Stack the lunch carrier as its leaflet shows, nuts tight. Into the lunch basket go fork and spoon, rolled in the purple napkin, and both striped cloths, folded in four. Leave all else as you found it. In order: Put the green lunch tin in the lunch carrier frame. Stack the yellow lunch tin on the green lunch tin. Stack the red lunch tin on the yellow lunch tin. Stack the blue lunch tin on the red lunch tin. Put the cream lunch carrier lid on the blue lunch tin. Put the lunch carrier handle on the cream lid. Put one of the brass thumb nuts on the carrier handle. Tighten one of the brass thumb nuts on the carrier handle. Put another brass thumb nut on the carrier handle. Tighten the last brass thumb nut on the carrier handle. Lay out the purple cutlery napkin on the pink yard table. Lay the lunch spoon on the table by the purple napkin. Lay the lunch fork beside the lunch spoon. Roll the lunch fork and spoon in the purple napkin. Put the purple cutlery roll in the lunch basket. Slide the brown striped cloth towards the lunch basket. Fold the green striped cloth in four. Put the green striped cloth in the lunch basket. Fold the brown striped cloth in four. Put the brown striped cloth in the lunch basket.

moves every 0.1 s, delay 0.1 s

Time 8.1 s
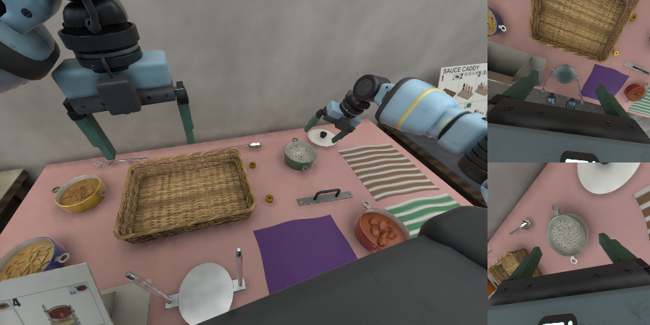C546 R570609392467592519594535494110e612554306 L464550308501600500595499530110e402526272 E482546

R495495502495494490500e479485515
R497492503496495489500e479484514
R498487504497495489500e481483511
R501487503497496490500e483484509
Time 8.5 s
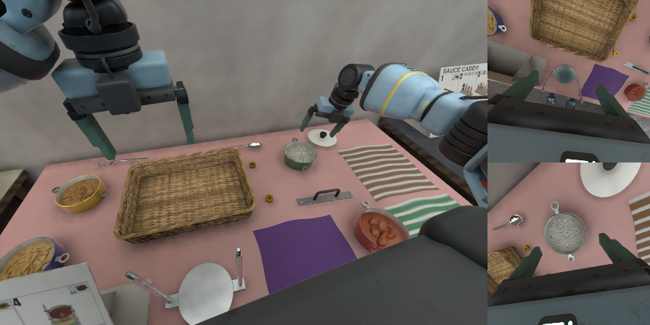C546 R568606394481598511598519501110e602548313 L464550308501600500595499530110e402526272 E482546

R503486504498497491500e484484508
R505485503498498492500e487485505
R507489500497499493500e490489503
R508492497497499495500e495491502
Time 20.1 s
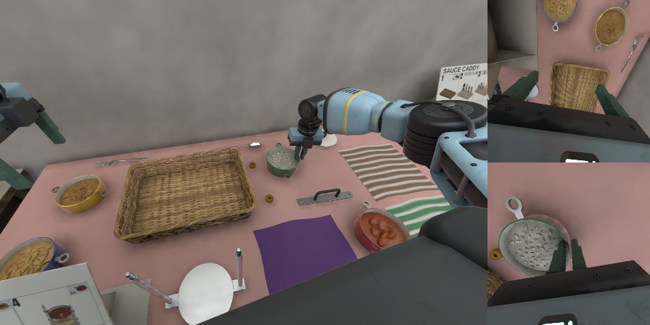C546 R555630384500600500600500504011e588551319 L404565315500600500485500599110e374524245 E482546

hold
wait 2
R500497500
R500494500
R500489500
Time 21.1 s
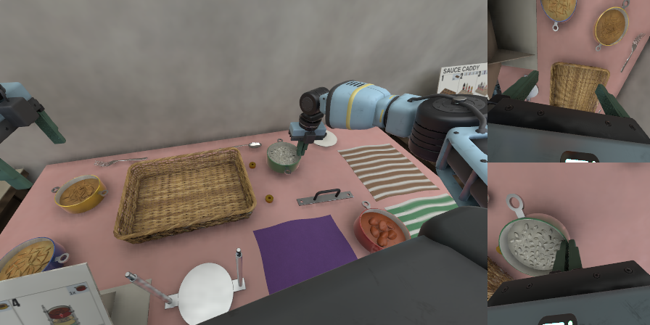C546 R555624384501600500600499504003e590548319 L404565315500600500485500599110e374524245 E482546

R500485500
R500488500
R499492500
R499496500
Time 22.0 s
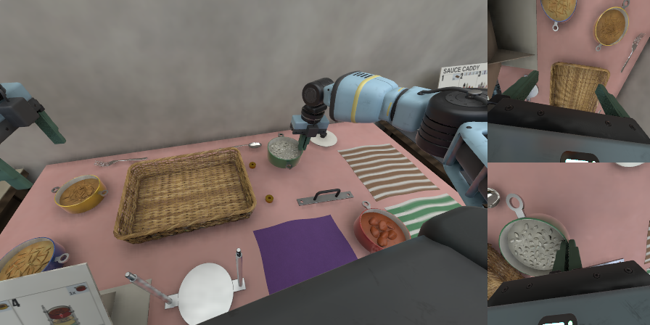C546 R555617384500600500600500505003e592545318 L404565315500600500485500599110e374524245 E482546

R490474487500495500500e507483497
R488469486500493500500
R488468484500492501500
R487469483500493501500
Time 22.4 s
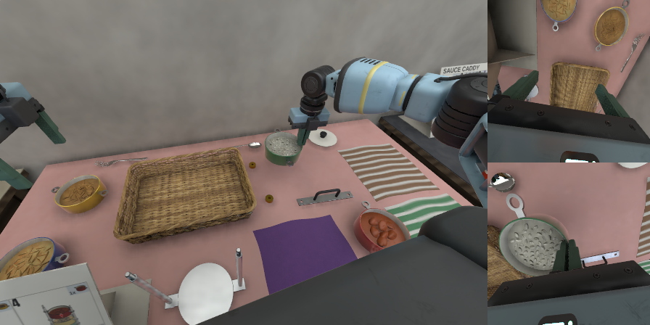C546 R550606379500600500599500514003e595538317 L404565315500600500485500599110e374524245 E482546

R486471483500493501500
R483475481499490501500
R481480479499488500500
R479483478500487500500e499489499
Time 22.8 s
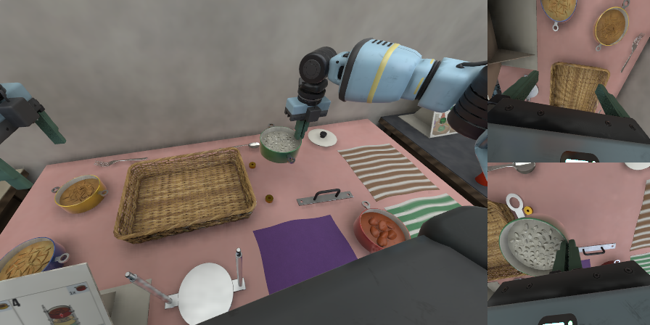C546 R544594371500600500596500527003e597533315 L404565315500600500485500599110e374524245 E482546

R478484478500486501500
R479485477500486501500
R479485477500487501500
R478485477499487501500
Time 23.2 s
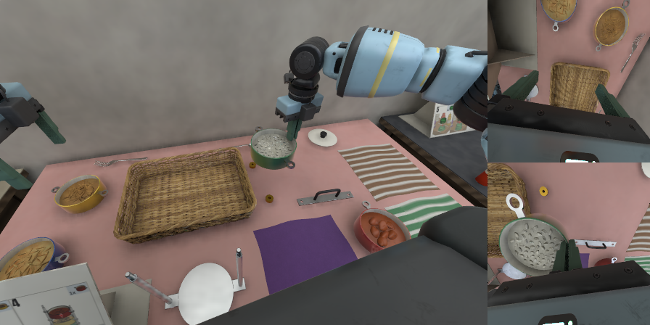C546 R535587361500600501589499547003e597529315 L404565315500600500485500599110e374524245 E482546

R478485477499487501500
R478485477500487501500e491491502
R478485477500487501500e489489502
R479485477499487500500
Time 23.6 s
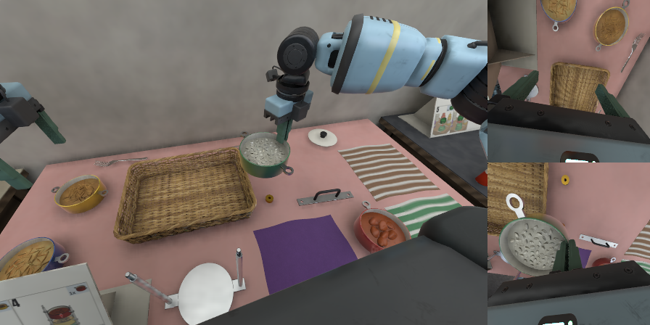C546 R525581351500600501577500563003e594526315 L404565315500600500485500599110e374524245 E482546

R479485477499487500500
R478486477499487501500
R478485477500487501500
R479485477500487501500
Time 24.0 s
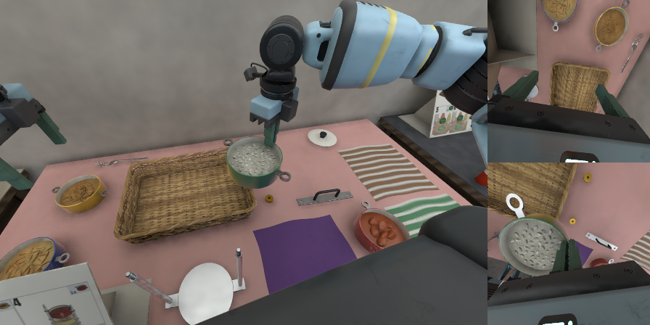C546 R515575341500600500563500578003e589523317 L404565316500600500485500599110e374524245 E482546

R479486477499487501500e483490502
R479488476499487500500e481490502
R479490475500487500500e482492502
R479493474500486501500e482494502
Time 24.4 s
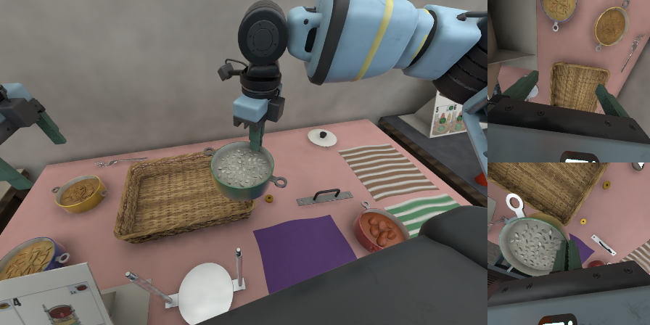C546 R506570331500600500546500589003e582519318 L404565316500600500485500599110e374524245 E482546

R480495473499486501500e482495502
R480495472499487500500e480495502
R480496472499487500500e479495501
R480497473499487501500
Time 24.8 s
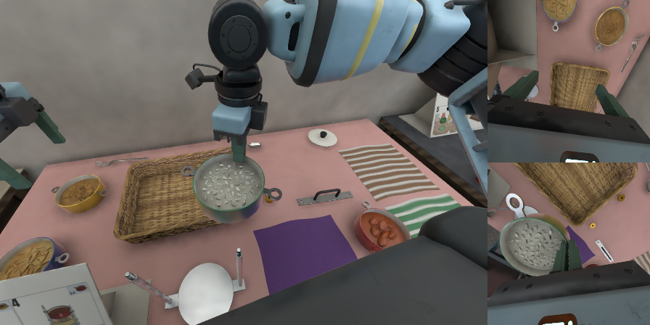C546 R496567319500600501527499596003e574516318 L404564315500600500485500599110e374524245 E482546

R480497473499487501500 L500500500
R480497472499487500500
R479496472499487500500
R479496473499487500500
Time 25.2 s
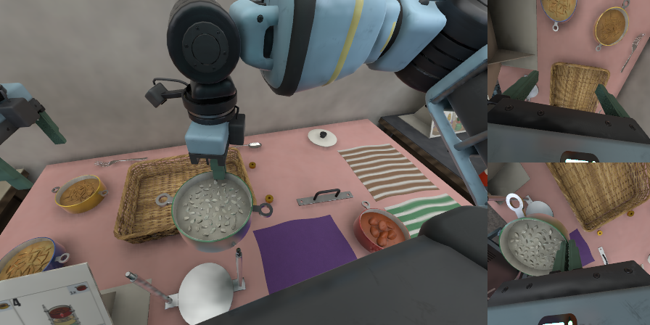C546 R487566307500600501507499600003e564515319 L404565316500600500485500599110e374524245 E482546

R480497473500487500500e474495496
R482500474500487501500e476496496
R484504476499488500500e477500497
R488510482499492500500e481503498
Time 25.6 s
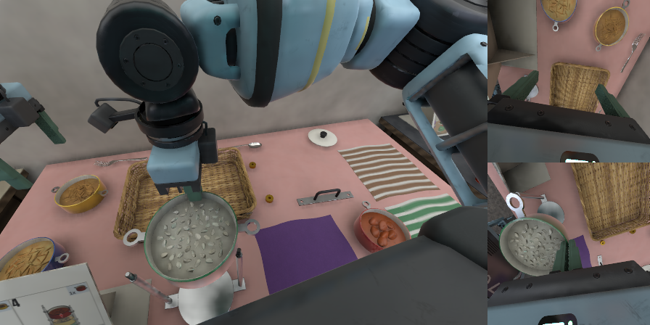C546 R478566295499600501487499599003e553513317 L404565315500600500485500599110e374524245 E482546

R492515488
R496514492
R498510495
R499505497
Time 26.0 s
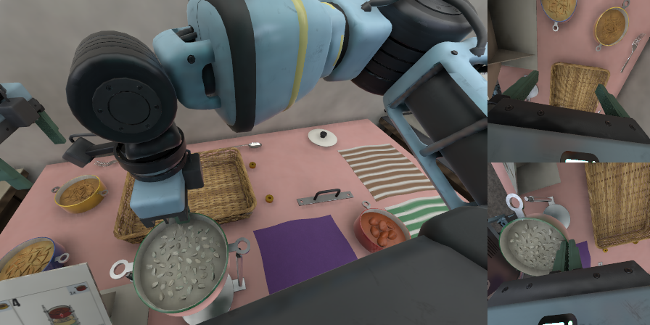C546 R474571289499600501480499598003e547515317 L404565315500600500485500599110e374524245 E482546

R500501499
R500499500498500499500
hold
hold
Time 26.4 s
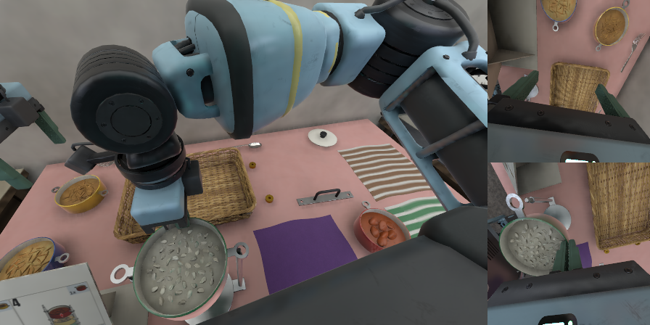C546 R474573289500600500480500598003e546516317 L404565315500600500485500599110e374524245 E482546

hold
R500500500
R499501501
R499503501
R499504502
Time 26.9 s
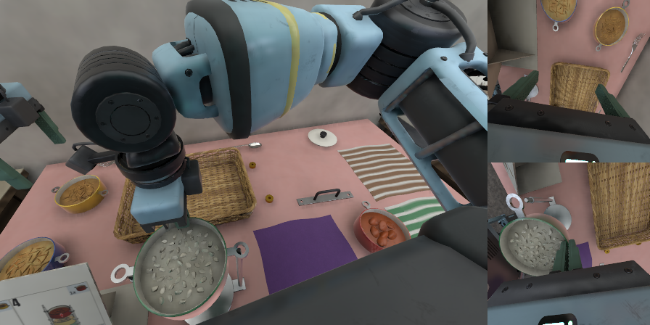C546 R474574289500600500480500598003e546516317 L404565315500600500485500599110e374524245 E482546

R499504502499499500500
R499503502
R499504502
R498504502500499500500
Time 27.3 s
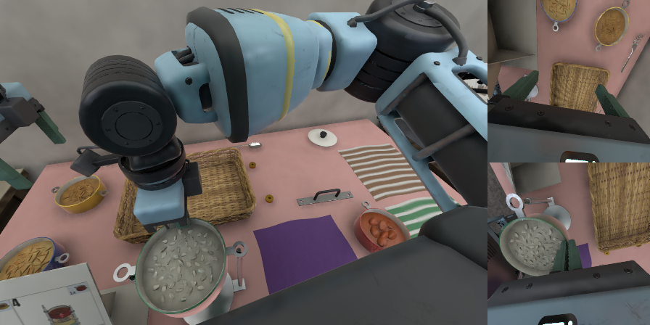C546 R473576290500600500479500598003e546517318 L404565315500600500485500599110e374524245 E482546

R498503501
R499502501
hold
R500500500
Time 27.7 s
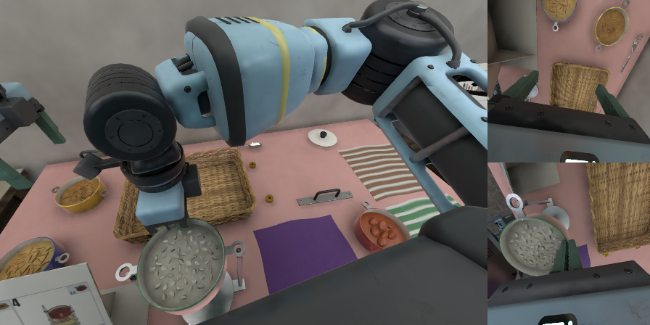C546 R473578291500600501478499598003e545519318 L404565315500600500485500599110e374524245 E482546

hold
R500499499499500499500
hold
R500499500
hold
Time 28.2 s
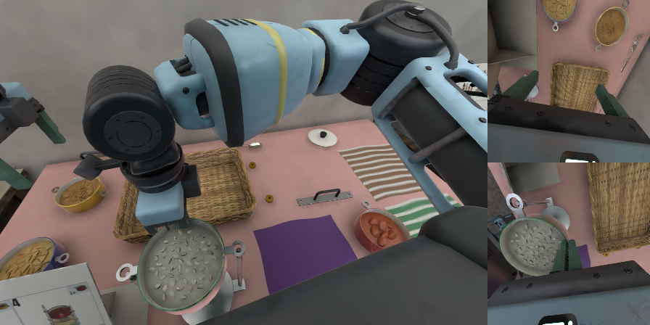C546 R473578291500600500478500598003e545519318 L404565315500600500485500599110e374524245 E482546

R500502500
R500504500
R500505499
R500504499
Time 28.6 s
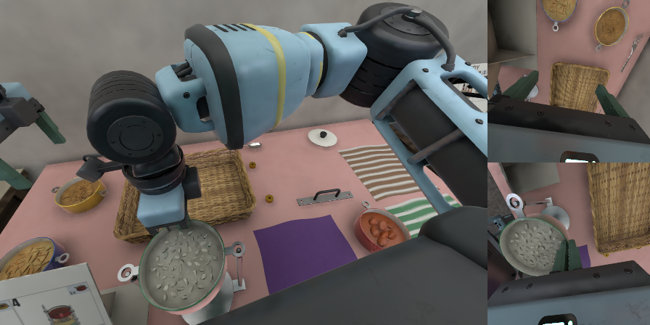C546 R472579291500600500478500598003e545519318 L404565315500600500485500599110e374524245 E482546

R500504500
R500504500
R500505500
R500505499
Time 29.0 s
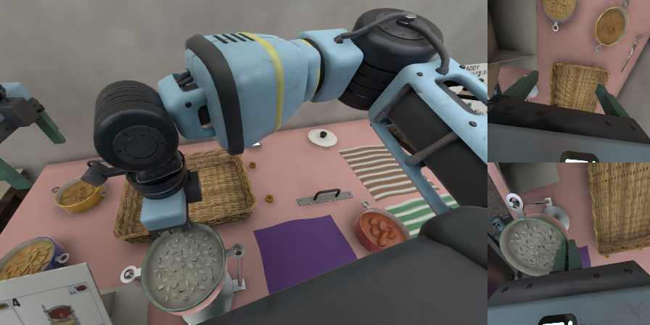C546 R472582291500600500478500598003e544521318 L404565315500600500485500599110e374524245 E482546

R501504499
R501504500
R500505500
R500505500
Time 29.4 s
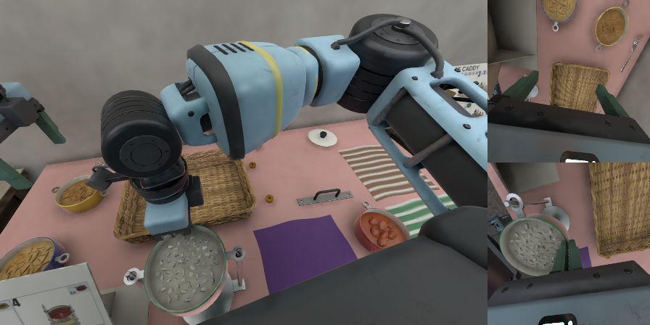C546 R473584291500600500478500598003e544522319 L404565315500600500485500599110e374524245 E482546

R500504500e500500500
R500504500e500500500
R500504499e500500500
R500505499
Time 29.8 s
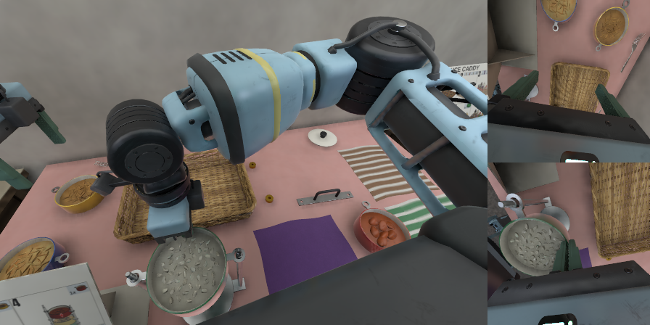C546 R473587291500600500478500598003e544523319 L404565315500600500485500599110e374524245 E482546

R500504500
R500504500
R500504500
R500504500
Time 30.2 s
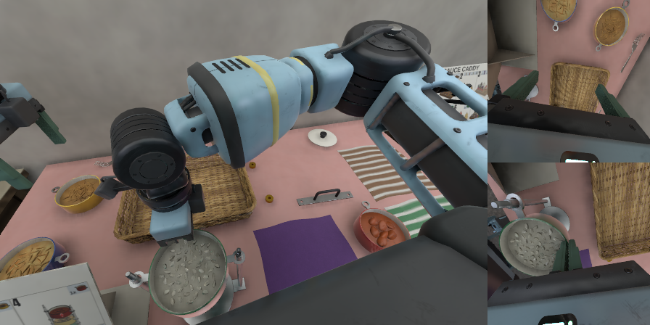C546 R473589291500600500478500598003e544524319 L404565315500600500485500599110e374524245 E482546

R500502499
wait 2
R500499500
R500500500
R500503500
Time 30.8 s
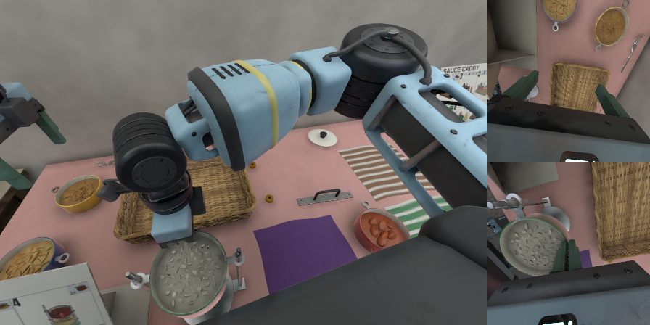C546 R473591291500600500478500598003e544525319 L404565315500600500485500599110e374524245 E482546

R500505500
R500505500499500500500
R500504500
R500504500
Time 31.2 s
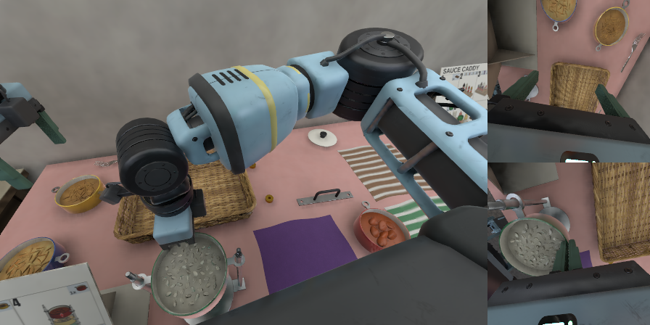C546 R472593291500600500478500598003e543526320 L404565315500600500485500599110e374524245 E482546

R500504500
R500505500
R500505500
R500504499
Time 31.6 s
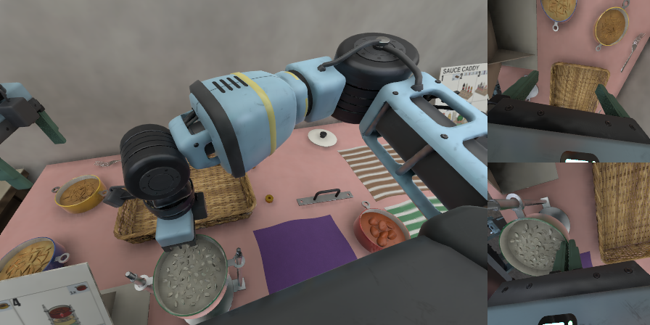C546 R473595291500600500478500598003e543527320 L404565315500600500485500599110e374524245 E482546

R500504499
R500505500
R500505500
R500504500
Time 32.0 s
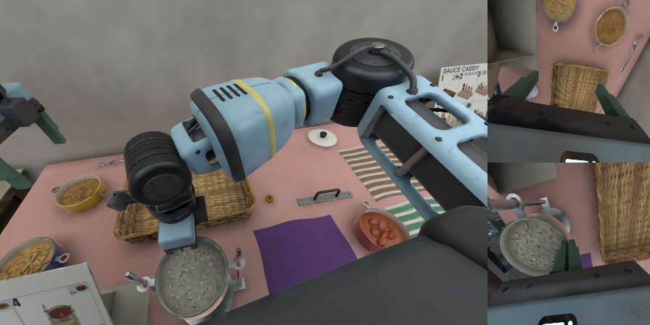C546 R473598291500600500478500598003e543529320 L404565315500600500485500599110e374524245 E482546

R500504500
R500505500
R500505499
R500504499
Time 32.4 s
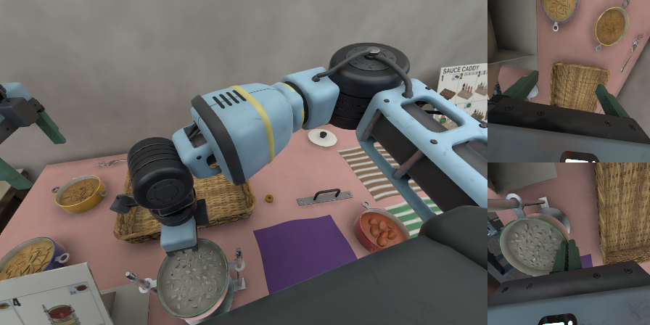C546 R473600291500600500478500598003e543530320 L404565315500600500485500599110e374524245 E482546

R500504500
R500504500
R500504500
R500505500
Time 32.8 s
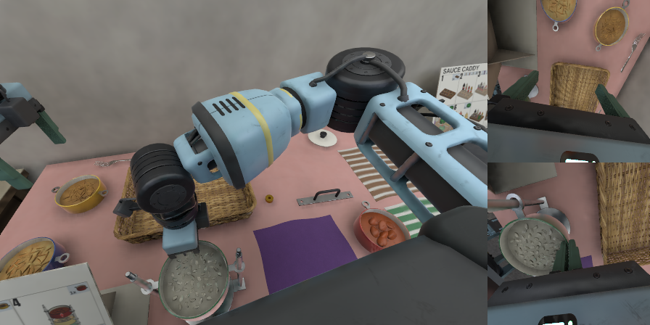C546 R473603291500600500478500598003e542532320 L404565315500600500485500599110e374524245 E482546

R500505500
R500505499
R500504499
R500504500
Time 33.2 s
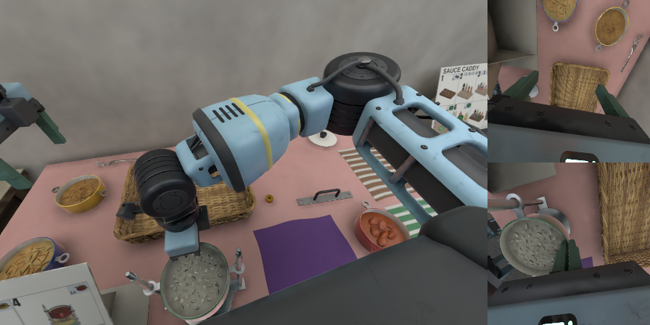C546 R473605291500600500478500598003e542533320 L404565315500600500485500599110e374524245 E482546

R500504500
R500504500
R500505500
R500505500e499500500
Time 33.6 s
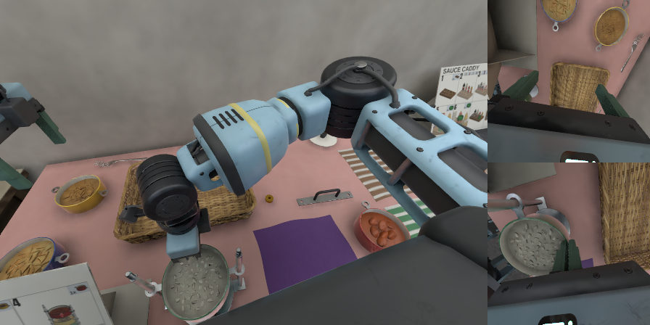C546 R472608291500600500478500598003e542535320 L404565315500600500485500599110e374524245 E482546

R500505500
R500504499
R500504499
R500504500
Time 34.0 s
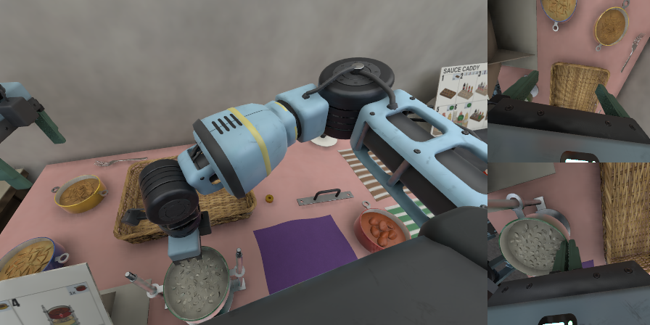C546 R473610291500600500478500598003e541535320 L404564315500600500485500599110e374524245 E482546

R500504500
R500505500
R500505500
R500504500
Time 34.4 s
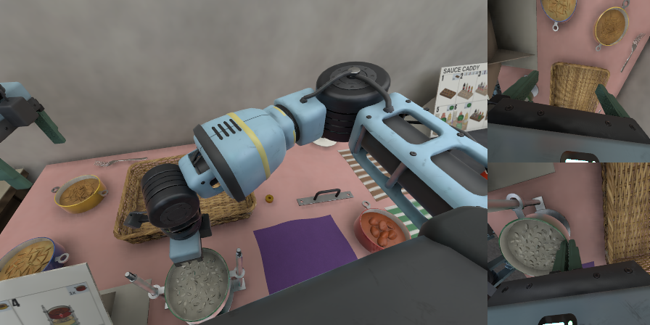C546 R473612291500600500478500597003e541537320 L404564315500600500485500599110e374524245 E482546

R500504499
R500505499
R500505500
R500504500
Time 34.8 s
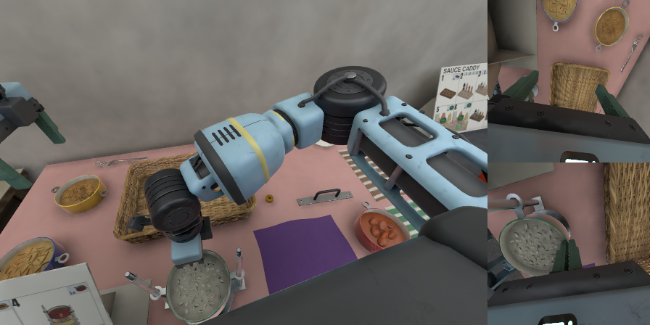C546 R473615291500600500478500598003e541538320 L404564315500600500485500599110e374524245 E482546

R500504499
R500505499
R500505500
R500504500
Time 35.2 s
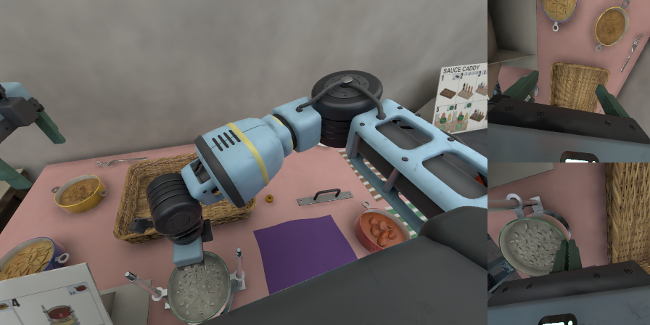C546 R473617291500600500478500597003e540540320 L404564315500600500485500599110e374524245 E482546

R500504500
R500505500
R500505500
R500504499
